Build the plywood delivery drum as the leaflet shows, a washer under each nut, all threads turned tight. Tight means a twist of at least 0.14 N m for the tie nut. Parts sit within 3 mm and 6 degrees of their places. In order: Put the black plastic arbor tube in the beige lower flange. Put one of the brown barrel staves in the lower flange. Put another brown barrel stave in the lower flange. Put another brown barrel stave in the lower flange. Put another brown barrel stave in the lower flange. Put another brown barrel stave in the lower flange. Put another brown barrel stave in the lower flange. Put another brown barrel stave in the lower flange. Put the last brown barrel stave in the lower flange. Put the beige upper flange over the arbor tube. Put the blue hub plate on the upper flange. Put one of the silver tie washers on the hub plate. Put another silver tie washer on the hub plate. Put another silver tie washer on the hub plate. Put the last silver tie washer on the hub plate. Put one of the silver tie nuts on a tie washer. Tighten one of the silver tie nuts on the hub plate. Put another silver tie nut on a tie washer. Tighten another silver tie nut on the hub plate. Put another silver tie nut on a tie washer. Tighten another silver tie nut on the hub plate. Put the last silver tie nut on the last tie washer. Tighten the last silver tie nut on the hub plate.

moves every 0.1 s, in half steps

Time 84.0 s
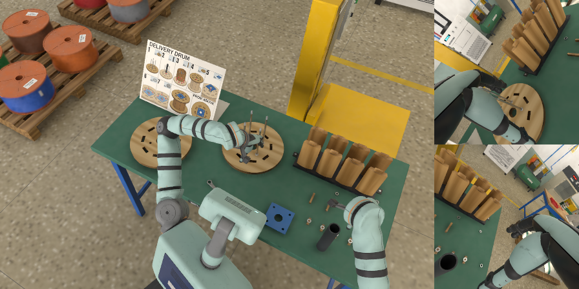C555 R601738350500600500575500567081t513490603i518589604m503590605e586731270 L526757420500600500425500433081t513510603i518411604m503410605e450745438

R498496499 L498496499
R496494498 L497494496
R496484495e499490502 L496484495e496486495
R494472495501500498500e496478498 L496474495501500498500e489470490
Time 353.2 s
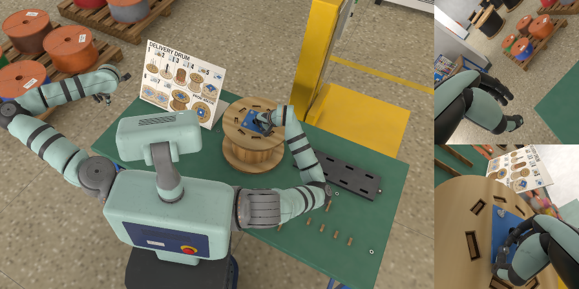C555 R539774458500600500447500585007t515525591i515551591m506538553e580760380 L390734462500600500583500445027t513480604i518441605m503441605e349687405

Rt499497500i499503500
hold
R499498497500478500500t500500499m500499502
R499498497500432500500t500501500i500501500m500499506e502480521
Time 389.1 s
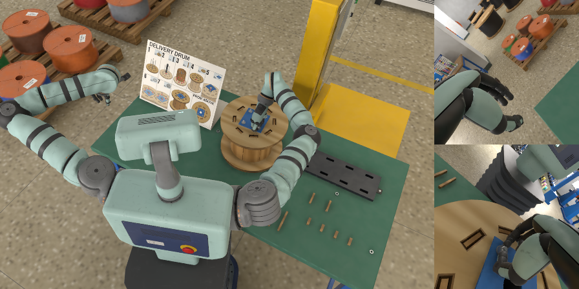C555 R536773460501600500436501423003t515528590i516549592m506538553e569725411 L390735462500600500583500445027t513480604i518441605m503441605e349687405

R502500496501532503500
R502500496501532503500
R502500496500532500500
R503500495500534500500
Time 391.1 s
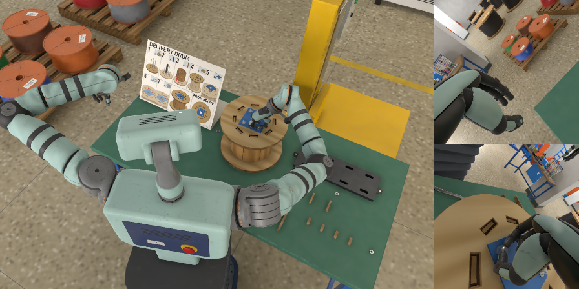C555 R536773460501600500400501501003t514528590i515549593m506538553e580743395 L390734462500600500583500445027t513480604i518441605m503441605e349687404

hold
hold
R500500496502514501500
R500500496502528501500
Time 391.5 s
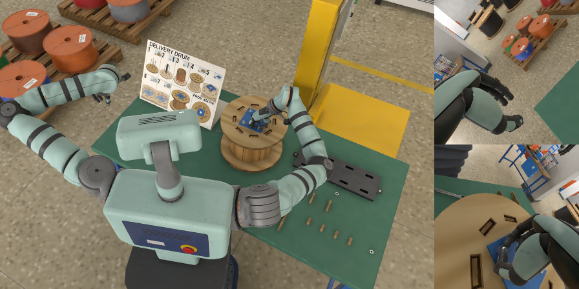C555 R536773460500600501400500509003t514528590i515549593m506538553e580744393 L390734462500600500583500445027t513480604i518441605m503441605e349687405

R501500494500532500500
R501500494500530500500
R500498496500518500500
hold
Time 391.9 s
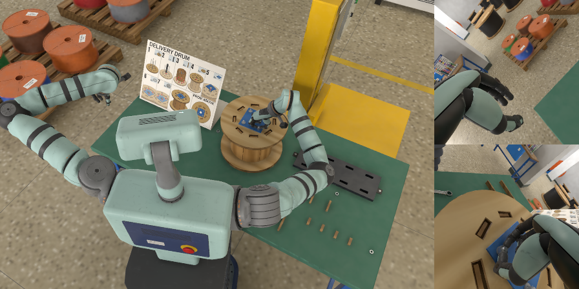C555 R536773460501600500403501526003t514528590i515549593m506538553e581748390 L390734462500600500583500445027t513480604i518441605m503441605e349687405

hold
R499498493499514502500
R499498493500528500500
R501498494502532501500
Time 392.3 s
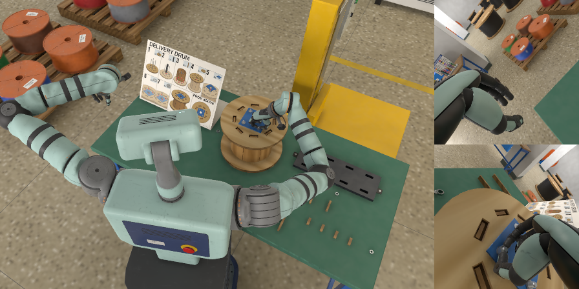C555 R536773460501600500408501539003t514528590i515549593m506538553e582749388 L390735463500600500583500445027t513480604i518441605m503441605e349687405

R501500494502532501500
R498500495500534500500
R498500495500534500500
R500500496500532500500
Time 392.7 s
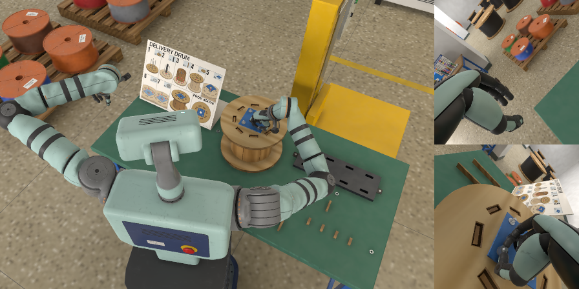C555 R537773460501600500420500560003t512528590i516549593m506538553e582753385 L390734462500600500583500445027t513480604i518441605m503441605e349687405

R500500496500530500500
R500498496502518501500
hold
R500500496500502500500
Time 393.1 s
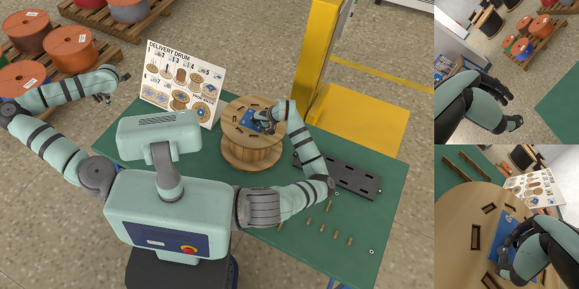C555 R537773460500600501427500568003t512528590i516549593m506538553e582754383 L390734462500600500583500445027t513480604i518441605m503441605e349687405

hold
hold
hold
Rt506521487
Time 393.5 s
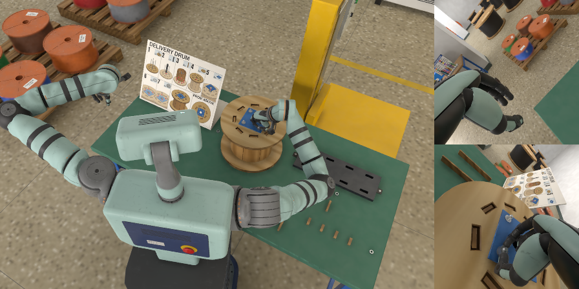C555 R537773460500600501427500568003t513528590i516549593m506538553e582754383 L390734462500600500583500445027t513480604i518441605m503441605e349687405

hold
R499496497
hold
hold
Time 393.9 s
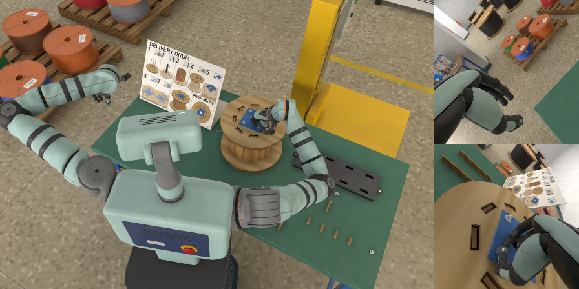C555 R537773460500600500427500568003t513528590i516549593m506538553e582754383 L390734462500600500583500445027t513480604i518441605m503441605e349687405

hold
hold
hold
hold
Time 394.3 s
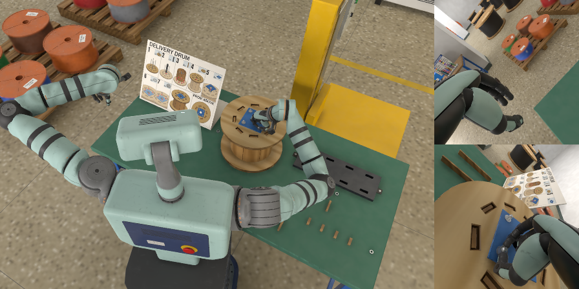C555 R537773460500600500427500568003t514528590i516548593m506538553e582754383 L390734462500600500583500445027t513480604i518441605m503441605e349687405

hold
Rt504516491i503484488
Rt501505498i501495497
Rt500499500i500501500
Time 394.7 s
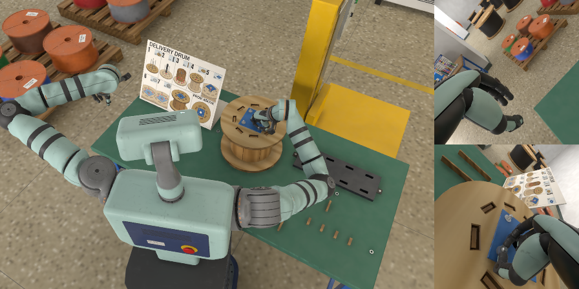C555 R537773460500600500427500569003t514527590i516549593m506538553e582754383 L390734462500600500583500445027t513480604i518441605m503441605e349687405

Rt500498500i500502500
Rt500497500i500502500
Rt500497500i500503500
Rt500496500i499505500m500499502
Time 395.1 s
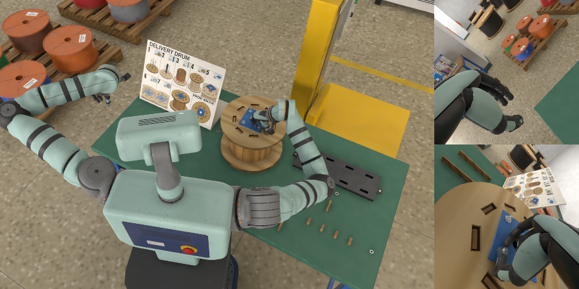C555 R536773460500600500427500569008t514524590i516552593m506538553e582754383 L390734462500600500583500445027t513480604i518441605m503441605e349687405

Rt500499500i499504499m500499505
R501498498
Rt501501500m500500505
Rm500500505
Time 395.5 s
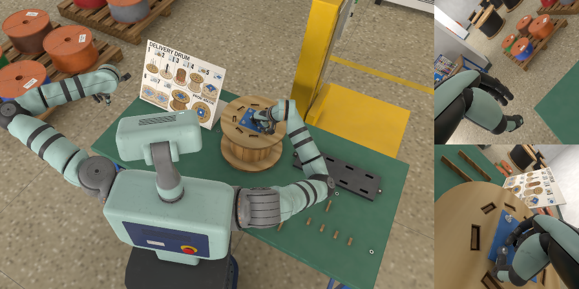C555 R537773460500600500427500569010t514524590i515555592m506537558e582754383 L390734462500600500583500445027t513480604i518441605m503441605e349687405

hold
Rt500501500
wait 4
R501496498
R500496500
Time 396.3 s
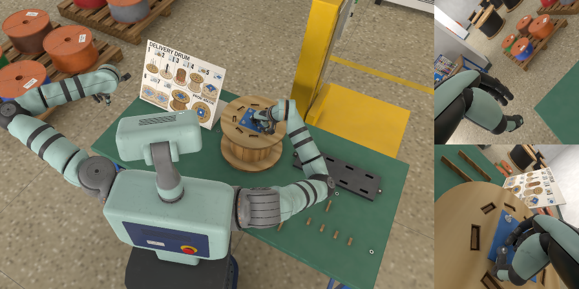C555 R537773460500600500427500569009t515524590i515555592m506537562e582754383 L390734462500600500583500445027t513480604i518441605m503441605e349687405

hold
hold
R499498497500492500500
R498498495500454500500
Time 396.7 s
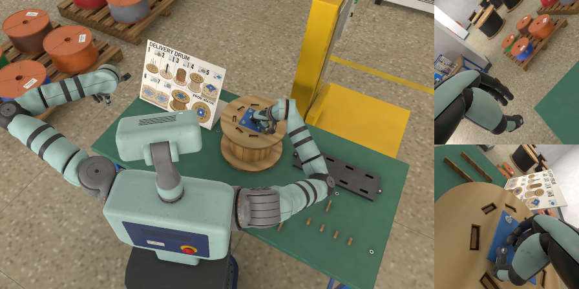C555 R536773460501600500422500563009t514524590i515555592m506537562e582754384 L390734462500600500583500445027t513480604i518441605m503441605e349687405

R499498493498414499500
R497498496498396499500
R496498498499392502500
R499496497499392502500
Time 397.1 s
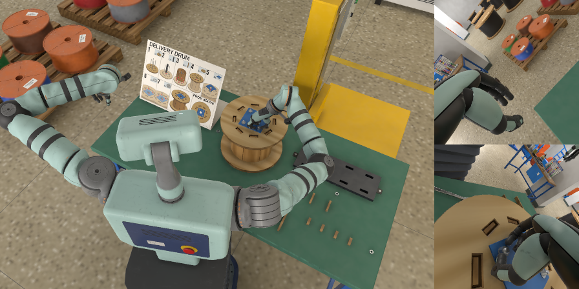C555 R536774460500600500401500489009t515524590i515555592m506537562e580742395 L390734462500600500583500445027t513480604i518441605m503441605e349687405

R499494497500400500500
R497494496500440500500
R497496496501484498500t500502500i500497500
R502496496501502498500t500504500i500495500
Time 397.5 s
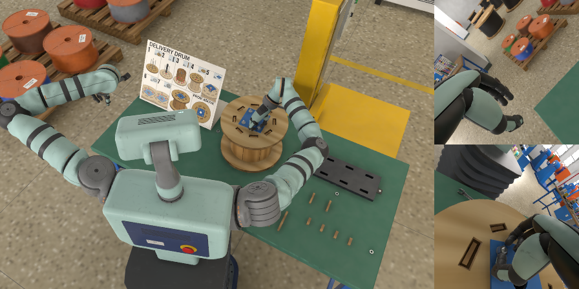C555 R536773460500600500411500455008t515525591i515554592m506537562e576732404 L390735462500600500583500445027t513480604i518441605m503441605e349687405

R502496496500504500500t500499500
R502498496500504500500i501495500
Ri501495500e496512500
Ri501495500
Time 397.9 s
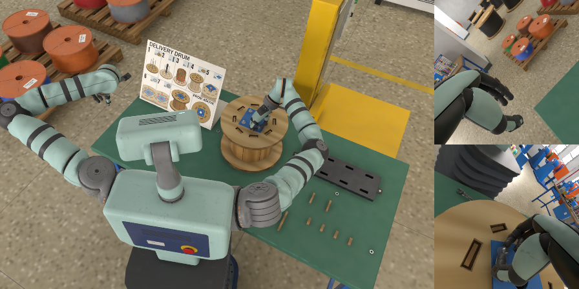C555 R536773460500600500410500456006t514524590i516548592m506537562e576733403 L390734462500600500583500445027t513480604i518441605m503441605e349687405

R498498499500504500500t501505498i501495497
R501498498500510500500t501514494i502489492m500500498
R504498497500514500500t503521489i504484486m500500497
R504498497500518500500t503522488i504482485
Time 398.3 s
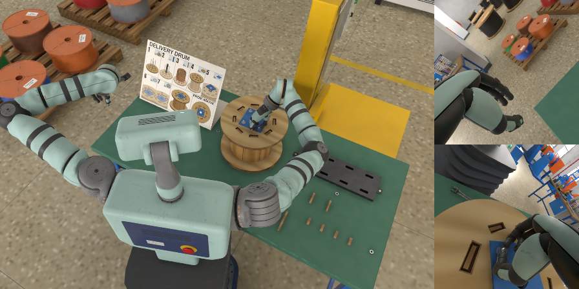C555 R536773460500600500407500464003t514526590i516547592m506537560e576735402 L390734462500600500583500445027t513480604i518441605m503441605e349687405

R502498496500522500500t503523487i504479484m500500497
R501498498502522501500
R501498498500522500500t505522486i505479483m500500497
R503500499500522500500
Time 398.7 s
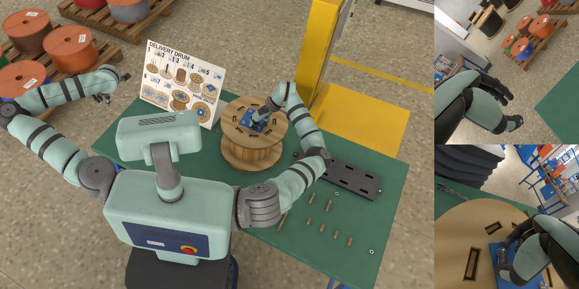C555 R536773460501600500402500480003t512527591i516548593m506537557e578738399 L390734462500600500583500445027t513480604i518441605m503441605e349687405

R503500499500522500500
R503500499500522500500t506523485m500500498
R502500501502522501500
R502500501502514501500
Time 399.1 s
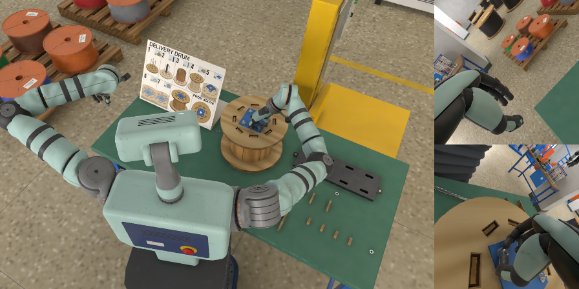C555 R536773459501600500400501495003t510527591i516548593m506537555e580741396 L390734462500600501583500445027t513480604i518441605m503441605e349687405

Rm500501498
hold
hold
R500498500500500500500
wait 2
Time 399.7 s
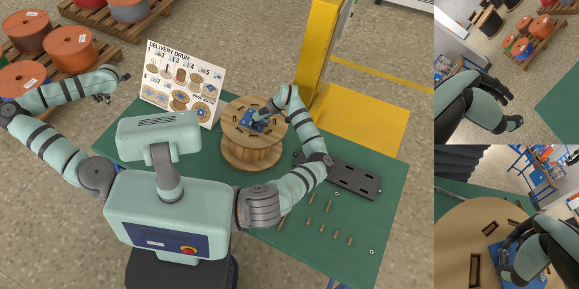C555 R536773459501600500400501495004t510527591i516548593m506538553e580741396 L390734462500600500583500445027t513480604i518441605m503441605e349687405

hold
Rt506515492i503486491
Rt501503499i500497499
Rt500499500i500501500
Rt500498500i500502500
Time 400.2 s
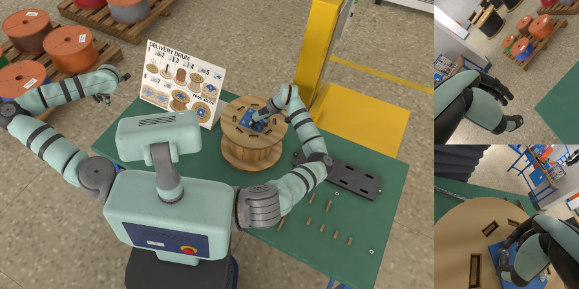C555 R536773459501600500400501495004t510526591i515548593m506538553e580741396 L390734462500600501583500445027t513480604i518441605m503441605e349687405

Rt500497500i500503500
Rt500497500i500503500
Rt502497500i500506499m500499503
Rt503500500i499504499m500500505
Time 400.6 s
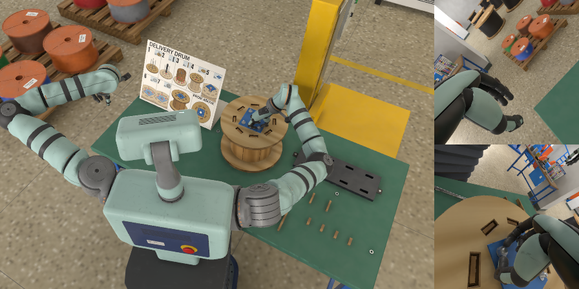C555 R536773460501600500400501495009t510523591i515552593m506538553e580742396 L390734462500600500583500445027t513480604i518441605m503441605e349687405

Rt503501500m500500505
Rt503502500m500500505
Rm500499504
Rm500499504
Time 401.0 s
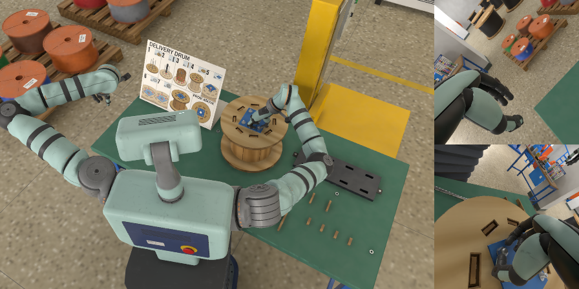C555 R536773460501600500400501496009t514524591i514555592m506537560e580742396 L390734462500600500583500445027t513480604i518441605m503441605e349687405

hold
Rt500500499
hold
hold
R503500499500534500500
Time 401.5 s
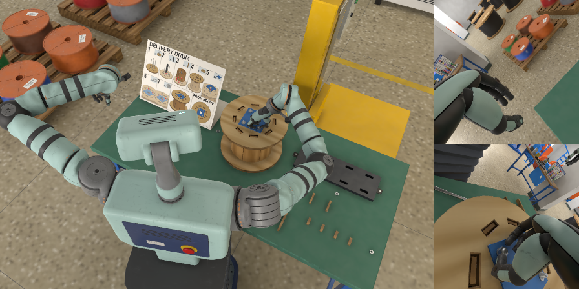C555 R536773460501600500400501499009t514524590i514555592m506536562e580742395 L390734462500600500583500445027t513480604i518441605m503441605e349687405

R503502499500568500500
R503500499502576501500
R504498497502572501500
R502496496501544503500
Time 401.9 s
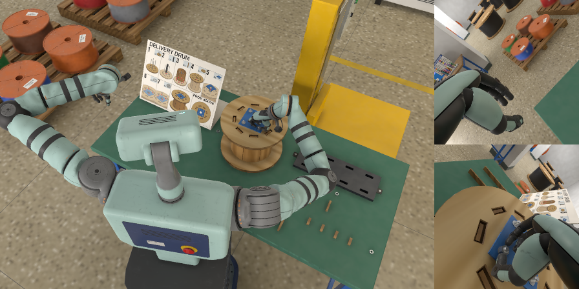C555 R537773460500600500414500551009t514524590i514555592m506536562e583750386 L390734462500600501583500445027t513480604i518441605m503441605e349687405

hold
R497498501500502500500
hold
hold
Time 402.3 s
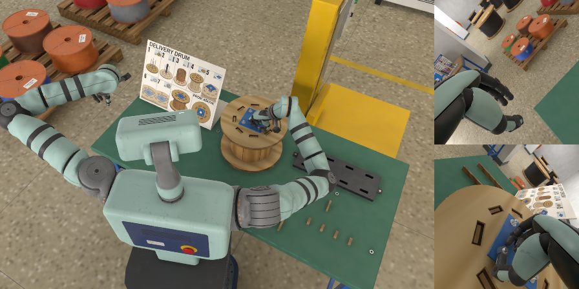C555 R536773460500600500415500553009t514524590i514555592m506536562e583751385 L390735462500600500583500445027t513480604i518441605m503441605e349687405

R502496496t500502500i500497499
Rt501505500i501494499
R502496496500502500500i501495500
R501496498500504500500t500501500i500495500
